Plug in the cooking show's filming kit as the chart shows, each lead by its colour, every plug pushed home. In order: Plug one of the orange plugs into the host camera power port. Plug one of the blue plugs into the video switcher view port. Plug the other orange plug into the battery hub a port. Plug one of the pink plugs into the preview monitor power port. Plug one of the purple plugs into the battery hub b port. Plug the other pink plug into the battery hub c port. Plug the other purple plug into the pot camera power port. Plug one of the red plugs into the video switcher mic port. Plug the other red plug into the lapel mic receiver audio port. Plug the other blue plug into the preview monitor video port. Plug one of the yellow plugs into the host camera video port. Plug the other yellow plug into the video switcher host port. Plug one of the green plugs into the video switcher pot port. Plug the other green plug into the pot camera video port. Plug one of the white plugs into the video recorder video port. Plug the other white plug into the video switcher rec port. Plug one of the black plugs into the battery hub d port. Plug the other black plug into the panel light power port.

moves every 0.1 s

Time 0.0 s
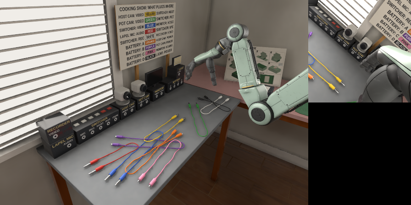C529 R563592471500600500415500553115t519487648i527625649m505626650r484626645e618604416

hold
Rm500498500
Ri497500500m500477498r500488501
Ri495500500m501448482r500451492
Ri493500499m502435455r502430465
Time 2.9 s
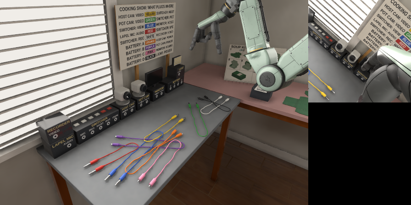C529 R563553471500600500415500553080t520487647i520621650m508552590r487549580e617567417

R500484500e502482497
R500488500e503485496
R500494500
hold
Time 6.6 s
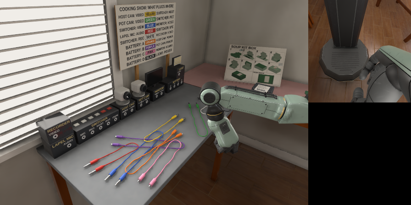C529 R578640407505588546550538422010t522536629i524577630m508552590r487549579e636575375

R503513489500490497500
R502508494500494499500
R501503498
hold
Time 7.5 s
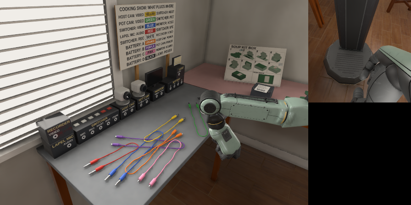C529 R577644405502588547559537428010t522536629i524577630m508552590r487549579e635575375

B534500500
B542500500
B549500500
B554500500
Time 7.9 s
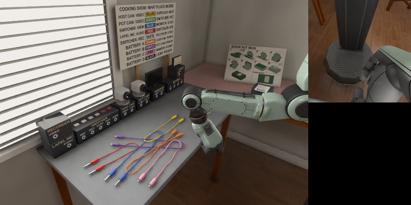C529 R561644415502588547559537428010t522536629i524577630m508552590r487549579e619575385

B556500500
B555500501
B552500501
B548500500
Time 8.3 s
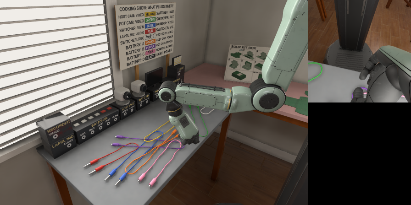C529 R540644428503588547559536428010t522536629i524577630m508552590r487549579e599575398

R501499499 B541500500
B531500500
B521500500
B510500500
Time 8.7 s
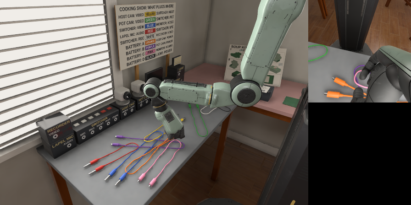C529 R527644436503588547559536428010t522536629i524577630m508552590r487549579e586575406

hold
hold
hold
hold
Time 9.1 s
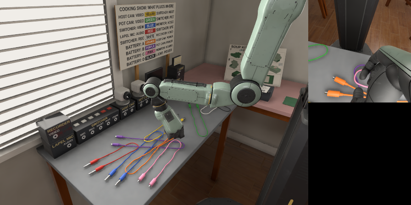C529 R527644436502588547559537428010t522536629i524577630m508552590r487549579e586575406

hold
hold
hold
R502500505499503500500t500499500i500501500
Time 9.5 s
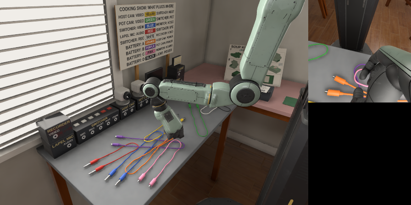C529 R527644436502588547559536428010t522536629i524577630m508552590r487549579e586575406

R502500511497506501500t500495500i499505500
R502501515495509501500t500492500i499508500
R503502518494511501500t500489500i499510500
R504502521493513502500t499489504i498510504
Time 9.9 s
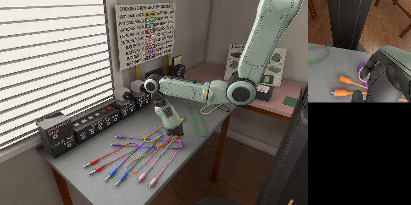C529 R528645442507591540548532418022t522528628i523585630m508552590r487549579e584575408

R505502522493514503500t497489510i498508508
R505503521494515503500t496490515i497511515
R504504521495514503500t498491515i499507515
R504505519496511503500t501493510i500504509
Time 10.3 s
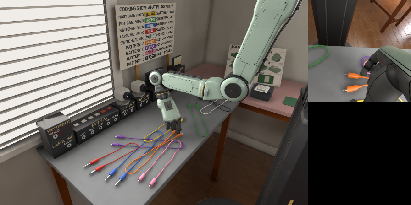C529 R531646451510595528527524407042t519514644i519599646m508552590r487549579e581574413

R503506516496509503500i500504504
R502506511498506502500t503499501
R502506508t502498501
R502506505500501500500t501498500
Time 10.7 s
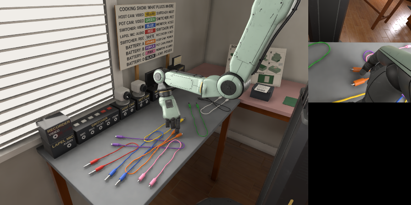C529 R532649456510597523518521404048t522511649i519603650m508552590r487549579e580574416

R500506503t498498500
R500505501
R500503500t498500500
R503501497
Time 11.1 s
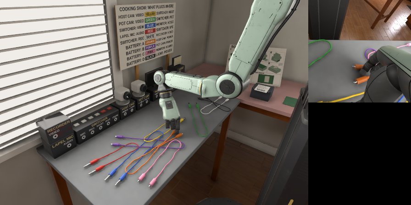C529 R532652457510597523517521404050t520509649i519603650m508552590r487549579e579574417

R506500493
R507500492
R507500492
R506500492
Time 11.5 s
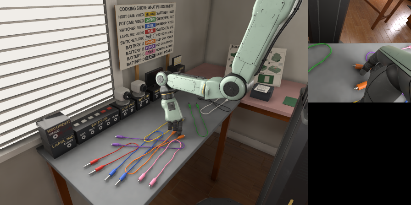C529 R535652454510597523517521404050t520509649i519603650m508552590r487549579e582575414

R506500492
R507500491
R506499492
R503495496
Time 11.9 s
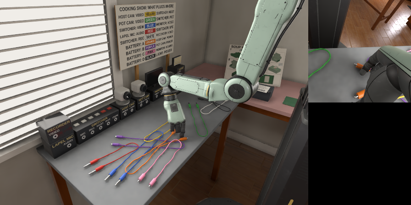C529 R538651450510597523517521404049t520509649i519603650m508552590r487549579e586575411

R500491500
R499494501
hold
hold
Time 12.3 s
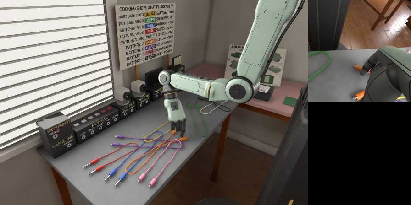C529 R538649450510597523517521404049t520509649i519603650m508552590r487549579e586575411

hold
hold
hold
hold
R497498495501497499500t500503498i500497498
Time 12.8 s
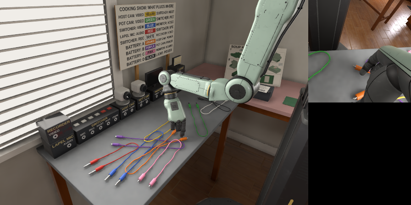C529 R538649450510597523517521404049t520509649i519603650m508552590r487549579e586575411

R494497488502494498500t500507492i500494492
R492496482504490498500t501511484i501491487
R491495479505487497500t502510482i502491483
R490494476506486497500t502508487i502491488
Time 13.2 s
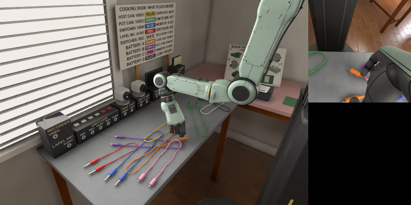C529 R534647443510595530532526409032t521521634i521592636m508552590r487549579e587575408

R490495474506485497500t501508495i502491494
R491496475506486497500t500509499i501490499
R492498479505488498500t500509500i500495500
R496501485503491499500t501505500i501495500
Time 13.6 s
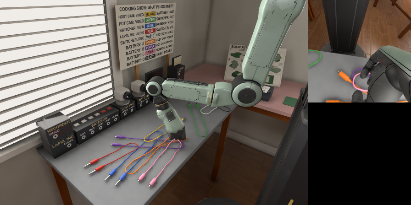C529 R530645433506591541552533421017t522531629i523581631m508552590r487549579e588576406

R499503492501494499500t501500500i501496500
R500503497500497499500t500499500
Rt500501500i500498500
R500500500t500504500
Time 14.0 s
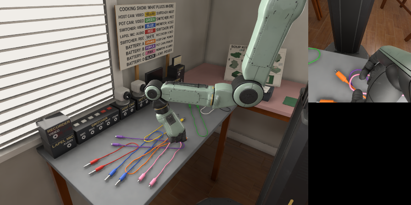C529 R530646431505590543557533425013t522532629i524577631m508552590r487549579e588576405

Rt500502499i500497499m500500499
R501500500500501500500t500501500i500499500m500501500
R503502503500503499500t500501499i500498499
R506505505499506498500t500501500i500501500m500500501
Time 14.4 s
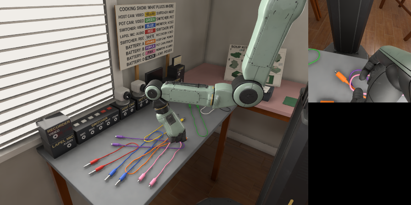C529 R530646431506590543555533423010t522535629i524576630m508553589r487549579e588576405

R509508508497509496500
R510510509496512495500
R511511509495514494500
R512512509494513494500
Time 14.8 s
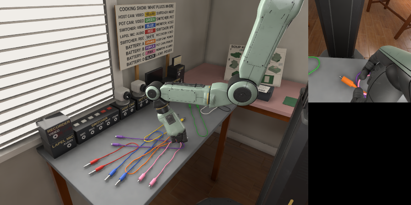C529 R535651435520591535543524413010t523536629i524577630m508552590r487549579e584575408

R510512507494510494500
R509512505494508494500
R506511503496505495500
R505510501497502497500
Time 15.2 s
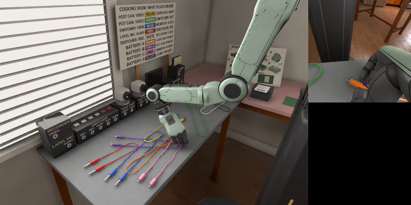C529 R540656437532592524533513406010t523536629i524577630m508552590r487549579e578574412

R504509501
R503508501499500499500
hold
hold
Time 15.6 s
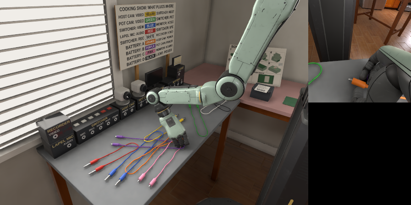C529 R541659437534591522533510406009t523536629i524576629m508552590r487549579e577574413

Ri499501502
hold
Ri499502502
hold
